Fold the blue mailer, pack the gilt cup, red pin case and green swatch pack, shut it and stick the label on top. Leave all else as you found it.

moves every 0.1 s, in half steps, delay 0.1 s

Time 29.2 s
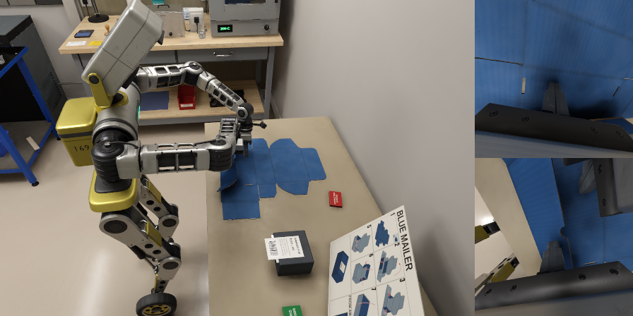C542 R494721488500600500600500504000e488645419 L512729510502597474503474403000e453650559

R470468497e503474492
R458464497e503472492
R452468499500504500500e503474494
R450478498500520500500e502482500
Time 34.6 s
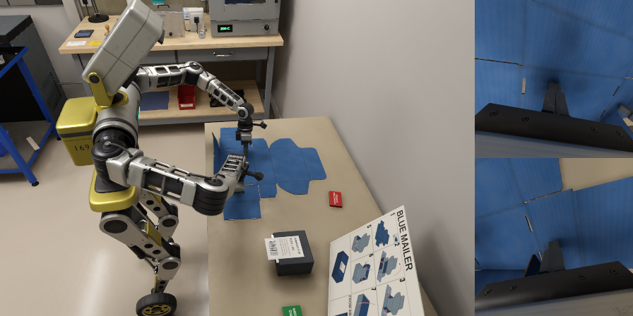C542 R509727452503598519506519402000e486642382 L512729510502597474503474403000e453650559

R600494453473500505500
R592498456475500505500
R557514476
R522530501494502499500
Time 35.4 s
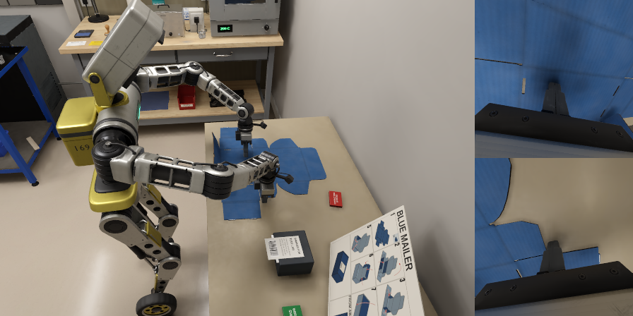C542 R529730445500600499505499400000e488646394 L512729510502597474503474403000e453650558

R498496518
R499486512
R500468516
R499456522
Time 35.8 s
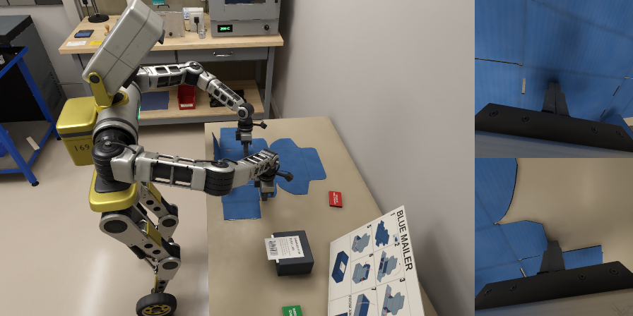C542 R529728446500600499505499400000e489644395 L512729510502597475503474403000e453650558

R498452532508498501500
R497454542512498501500
R498462552516500502500
R497474560520500502500
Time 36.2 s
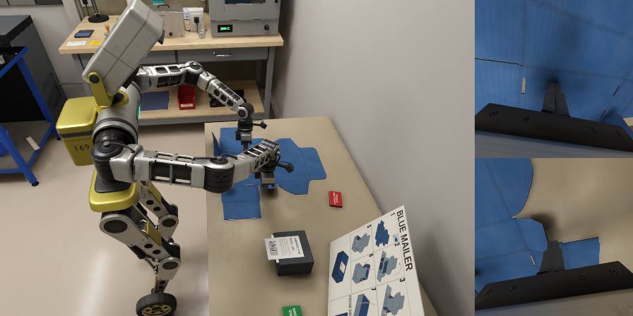C542 R529718451500600503505503400000e489640395 L512729510502597475504475403000e453650558

R496490566522500501500e501504510
R496510568522500501500e502514518
R496528566522500503500e501524524
R499528562522500503500e496532518
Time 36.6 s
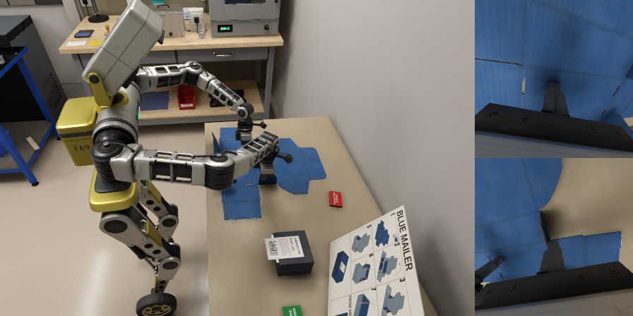C542 R528717466499598520505520402000e489642399 L512729510502597474504474403000e453650559

R498538556522500501500e498540520
R498546548520500500500
R500546536514500502500
R499540524508500501500
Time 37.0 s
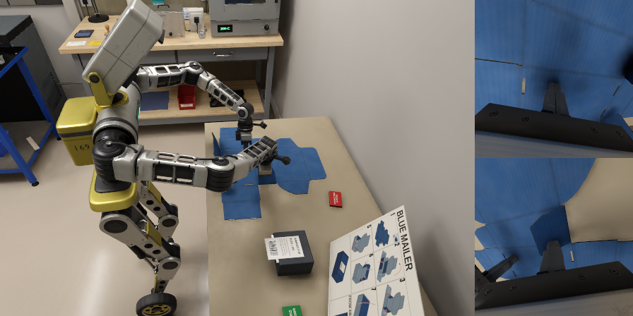C542 R528724475498595532505532405000e488651403 L512729510502597474504474403000e453650558

R501526512
R502506504
R503476494490500499500
R504442484480500500500
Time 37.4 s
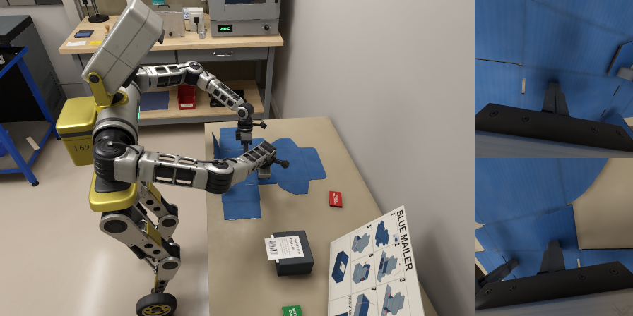C542 R527727477498594533505533406000e488651404 L512729510502597475504474403000e453650558

R504422464474500499500
R501426456472500499500e508432497 L494514499
R487462486 L498480500500498502500
R466500530 L498440504502498502500
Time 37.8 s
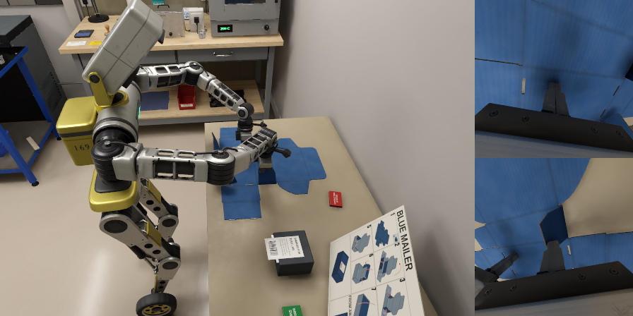C542 R527712471499599516505516401000e490639404 L511728510501597475504475403000e453649559

R447536544504500500500 L483404526508498501500
R441558540508500501500 L452396549518498502500e468422549
R447568524508500501500 L423410558526500501500e451426557
R460564514 L401428553528500501500e442438554
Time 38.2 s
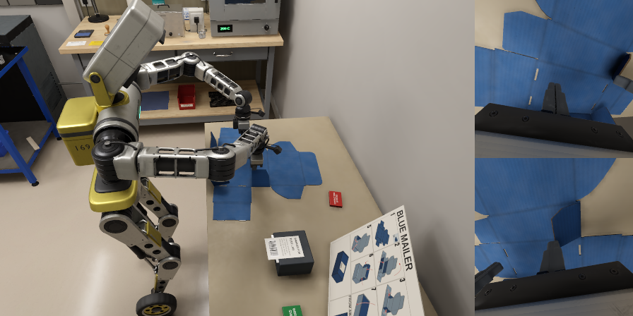C542 R517721479499598519505519402000e489644406 L505710517501599483505483402000e446636568

R477548505504500500500 L386452547529500497500
R490538501 L374480542531498493500
R496534500 L361500534538498486500
R496540498 L360520528544496485500
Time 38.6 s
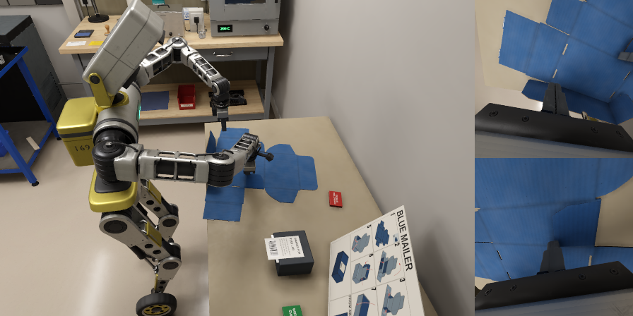C542 R513727480500598522505522403000e489647406 L476702527508599510506509401000e432629579

R496542498 L416542517529496489500
L479562508e517520492
L512576503502500502500e526528487
L518574502
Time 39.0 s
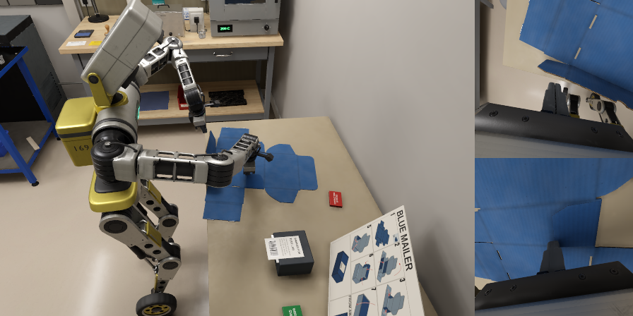C542 R513727480500598522505522403000e489647406 L466713529513596523509522403000e434633578

L512548501
hold
hold
hold
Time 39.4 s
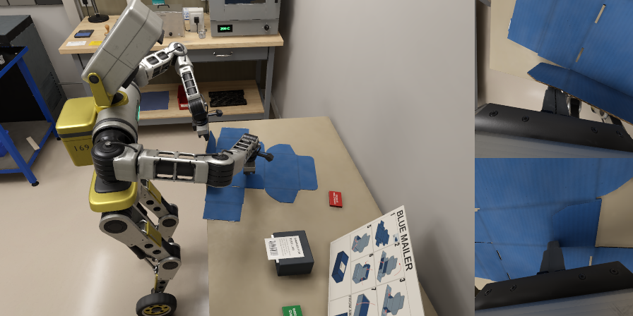C542 R513727480500598522505522403000e489648406 L467719529513597523508522403000e435636577

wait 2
L506504503
L508504503
hold
L506502501
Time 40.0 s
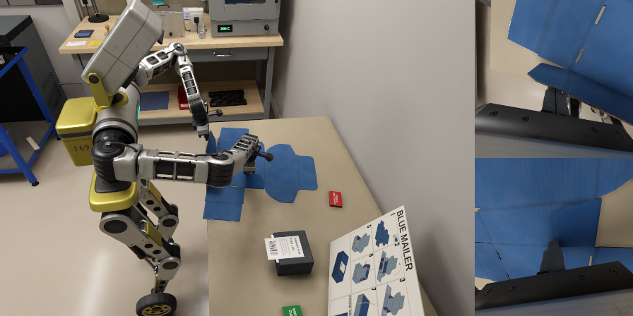C542 R513727480500598522505522403000e489648406 L468719529513597523508522403000e435636577

hold
hold
R498528498 L492518513500516500500
R500520500498500502500 L489532527498530500500
R500518500 L514526536487526494500
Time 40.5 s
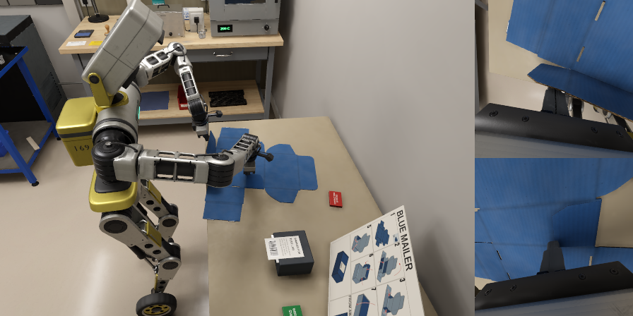C542 R513727480500598521505521402000e489647406 L466722532515597521498521402000e432637579

L548512538471514491500
L567506528462508496500
L573504514460508501500e483492508
L573502494459508509500e519496492
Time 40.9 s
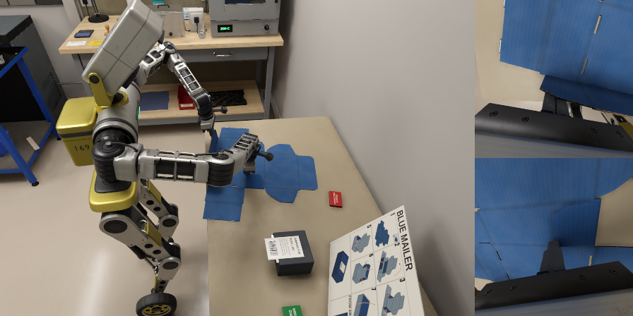C542 R513727480500598521505521402000e489647406 L478724537518598495490497401000e422637584

L571502476462506516500e547506479
L562506455471504523500e566512467
L545508439481502528500e580516455
L522510428492500531500e578512449
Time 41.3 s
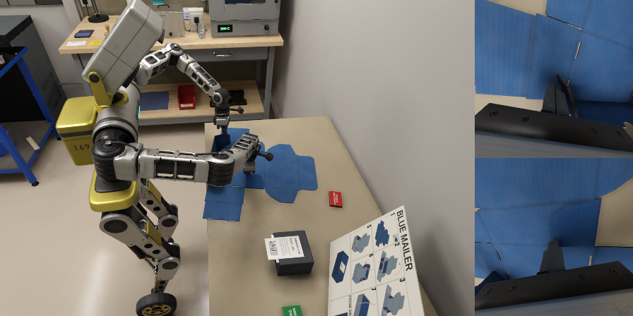C542 R514727480500598521505521402000e489647406 L490725529502596473490474404000e435639577

L502514428505500531500e573508444
L483516434517502526500e567498443
Re500506504 L468516442526502521500
L462514459528504515500
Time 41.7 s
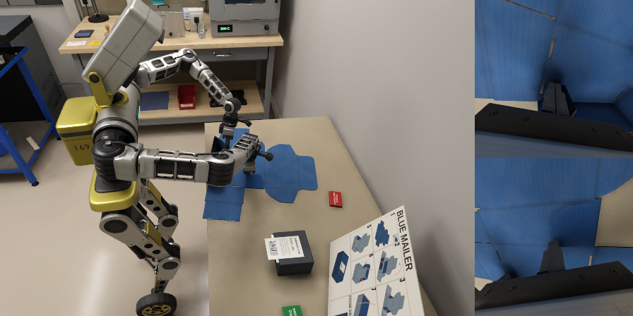C542 R514727480500598521505521402000e489647406 L486728513482597486493485401000e450639565

L467508474525504509500
L473510487518502504500
L487504494508502501500
L494504499504502500500
